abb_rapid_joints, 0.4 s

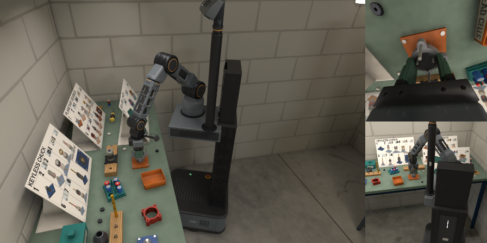R joints -58 40 105 0 35 38, 301 384 70, 0 1 -100, -34 94 0, 47. Torso joints 583. Base. Camera -89 1348 915, 13 -83 -54, -99 -16 1
MoveAbsJ [-57.8,40.2,104.8,0.0,34.6,37.7], vmax, fine, tool0;
g_MoveTo 46.6;
Set_torso [583.2];
Set_base [0.0,0.0,0.0];

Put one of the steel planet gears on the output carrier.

MoveAbsJ [-57.8,39.4,104.9,0.1,35.2,37.7], vmax, fine, tool0;
g_MoveTo 61.0;
